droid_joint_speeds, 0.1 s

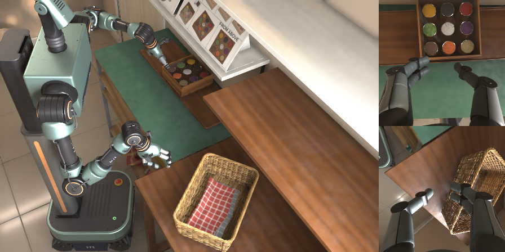R joints 0 16 140 20 -112 15, 428 -248 173, 43 7 -90, 90 0 43, 33, tips 0 -26 145, 12 25 147, -12 25 146. L joints -11 64 133 40 -87 152, 427 396 156, 39 19 -90, 43 -90 0, 48, tips 0 33 145, 12 -32 146, -12 -33 147. Torso joints 709. Base. Camera 482 -1174 1484, 4 65 -76, 100 -2 3

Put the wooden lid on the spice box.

[0.00, 0.00, 0.00, 0.00, 0.00, 0.00, 0.73, 0.000, 0.000, 0.000, 0.000, 0.000, 0.000, 0.000, 0.000, 0.000, -0.54, 1.09, 0.17, 0.28, 0.78, 0.84, 0.62, 0.000, 0.000, 0.000, 0.000, 0.000, 0.000, 0.000, 0.000, 0.000, 0.001, 0.000, 0.000, 0.00]
